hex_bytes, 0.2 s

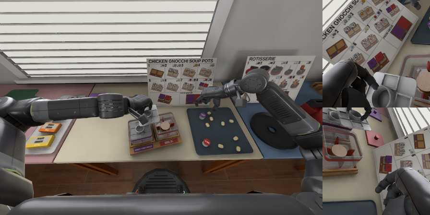R 217 425 333, 0 100 0, -87 0 49, 39, tips 16 9 124, 15 83 126, 7 44 74, -10 40 66, -21 39 60. L -71 432 307, 7 99 11, -51 13 -85, 23, tips 15 -21 124, 16 -72 125, 6 -45 63, -10 -43 56, -22 -42 51. Base. Head -1 50. Camera 587, 0 79 62, 100 0 0

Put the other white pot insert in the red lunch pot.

7FB7FC802800800800983800800800800800800800800800800800800800800800A2373E81C84A7F67FFEB77E78A38327E4766834800800800800800800800800800800800800800800
